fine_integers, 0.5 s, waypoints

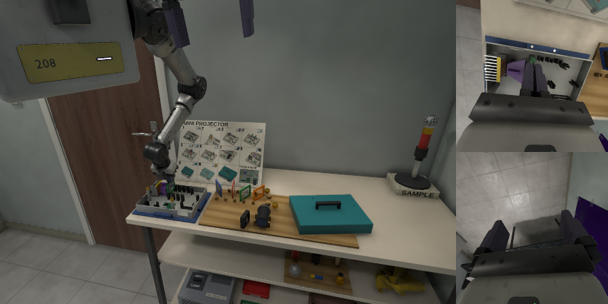R 437 51 651, 5 14 -99, 91 40 11, 94. L -89 327 98, -17 41 -89, 92 38 0, 2. Base. Camera 702 -264 640, -56 72 -41, 80 60 -4
43667,5056,65092,-16941,-25996,-2279,9400,-8910,32670,9780,-15174,-22769,-3616,222,0,0,0

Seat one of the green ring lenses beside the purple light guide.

43666,5059,65093,-16940,-25997,-2277,9400,-8919,32676,8420,-15176,-22766,-3618,35,-19,-8,1
